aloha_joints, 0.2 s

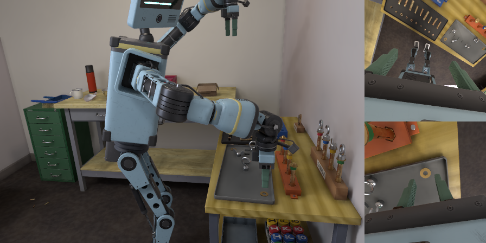R joints 80 77 -86 87 86 -72 30, 411 -548 59, 0 0 -100, -35 -94 0, 40. L joints 143 4 -93 55 124 -112 56, 453 26 537, 1 0 -100, 0 -100 0, 110. Torso joints 497. Base. Camera 71 -1334 558, 8 95 -31, 99 -10 -6
[2.493, 0.071, -1.631, 0.961, 2.169, -1.946, 0.986, 1.00, 1.403, 1.347, -1.502, 1.516, 1.498, -1.258, 0.530, 0.36, 0.497, 0.000, 0.000, 0.000]

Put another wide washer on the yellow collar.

[2.493, 0.071, -1.631, 0.963, 2.169, -1.946, 0.987, 1.00, 1.400, 1.349, -1.503, 1.520, 1.499, -1.254, 0.531, 0.36, 0.497, 0.000, 0.000, 0.000]
